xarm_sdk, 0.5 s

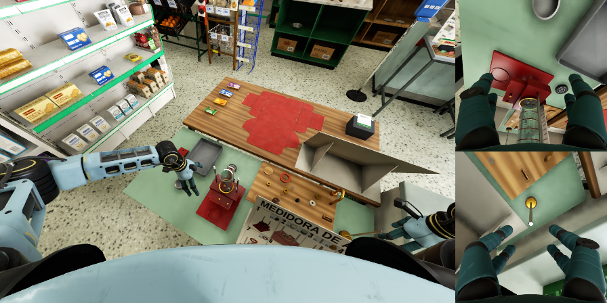R 151 -549 238, -7 -3 -100, 43 -90 0, 55, tips 18 -35 131, 19 35 131, -19 35 131, -19 -35 131. L 397 137 160, -2 -25 -97, 100 -6 0, 112, tips 19 66 131, 19 -66 131, -19 -66 131, -19 66 131. Base. Camera 122 -3 802, 55 -1 -84, -2 -100 0
right.set_servo_cartesian([151.1, -549.1, 238.1, -179.9, 4.7, 25.7])
right.set_gripper_position(416)
right.move_thumb(18.4, -35.5, 130.7)
right.move_index(18.6, 35.4, 131.0)
right.move_middle(-18.6, 35.4, 131.1)
right.move_ring(-18.6, -35.1, 131.2)
left.set_servo_cartesian([397.3, 136.7, 160.2, -179.8, 14.7, 86.6])
left.set_gripper_position(850)
left.move_thumb(18.6, 66.1, 131.0)
left.move_index(18.6, -66.1, 131.0)
left.move_middle(-18.6, -66.1, 131.0)
left.move_ring(-18.6, 66.1, 131.0)
base.move(0.0, 0.0, 0.0)

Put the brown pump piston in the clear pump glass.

right.set_servo_cartesian([150.6, -547.3, 212.7, -179.9, 4.7, 25.7])
right.set_gripper_position(220)
right.move_thumb(18.4, -22.3, 130.9)
right.move_index(18.6, 21.6, 131.1)
right.move_middle(-18.6, 21.6, 131.3)
right.move_ring(-18.6, -23.1, 131.2)
left.set_servo_cartesian([397.0, 136.7, 160.4, -179.9, 14.7, 86.6])
base.move(0.1, 0.0, 0.0)
